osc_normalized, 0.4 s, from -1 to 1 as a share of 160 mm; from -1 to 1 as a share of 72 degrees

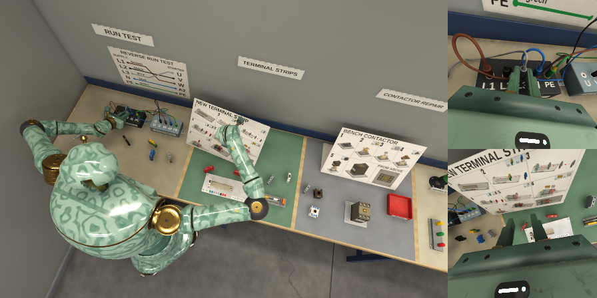R 488 -293 314, 36 13 -92, 3 -99 -13, 34. L 520 347 73, 87 -5 -49, -7 -100 -1, 12. Base. Camera -46 -451 1415, 40 13 -91, 38 -92 4

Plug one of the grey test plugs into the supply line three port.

[0.000, 0.000, 0.000, 0.000, 0.000, 0.000, 0.38, 0.001, 0.001, 0.036, 0.009, -0.014, -0.002, 0.99, 0.000, 0.000, 0.000]
